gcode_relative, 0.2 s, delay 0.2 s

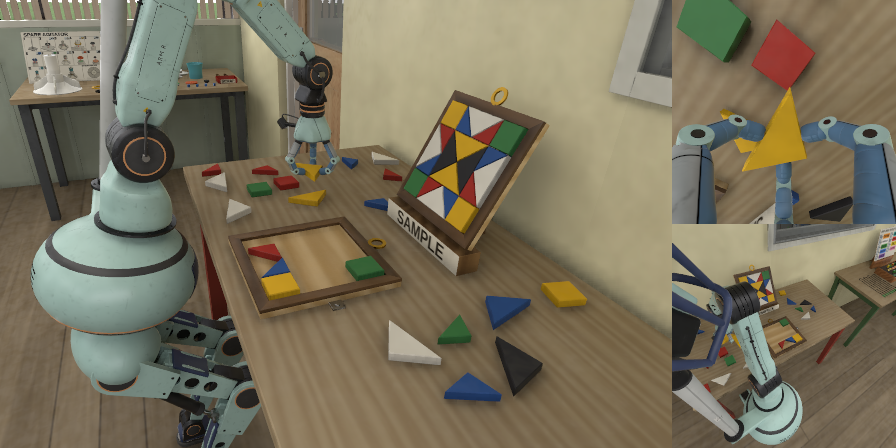R 360 46 876, 1 1 -100, 99 14 1, 41, tips 0 -30 132, 24 13 132, -24 14 132. Base. Camera -36 -1009 1323, 36 81 -47, 92 -39 2

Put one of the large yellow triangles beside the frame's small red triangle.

G91 G1 X-23.7 Y-50.4 Z0.1 A-0.1 B-0.1 C-1.3 S26.3
M100 (middle) -1.3 -1.4 0.0
